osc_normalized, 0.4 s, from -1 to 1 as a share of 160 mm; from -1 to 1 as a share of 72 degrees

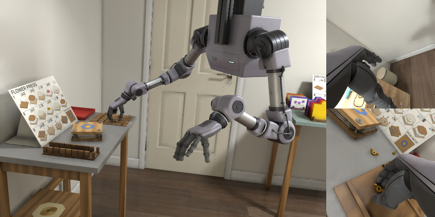R 385 -577 21, -1 0 -100, 99 -12 -1, 25, tips 15 27 124, 22 67 125, 5 67 125, -11 40 66, -27 38 59. L 419 325 180, 23 18 -96, -97 9 -22, 96, tips 15 12 123, 26 -105 124, 5 -106 125, -16 -106 122, -40 -102 103. Base. Camera 943 1086 606, -45 -85 -28, -89 45 6

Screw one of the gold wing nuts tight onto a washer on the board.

[0.004, 0.001, -0.005, 0.000, 0.000, 0.000, 0.64, 0.000, 0.026, 0.000, -0.001, -0.028, -0.001, 0.000, -0.034, 0.000, 0.000, 0.000, 0.000, 0.000, 0.000, 0.000, 0.000, 0.000, 0.000, 0.000, 0.000, 0.000, -1.00, 0.000, 0.000, 0.000, 0.000, 0.000, 0.000, 0.000, 0.000, 0.000, 0.000, 0.000, 0.000, 0.000, 0.000, 0.000, 0.000, 0.000, 0.000]
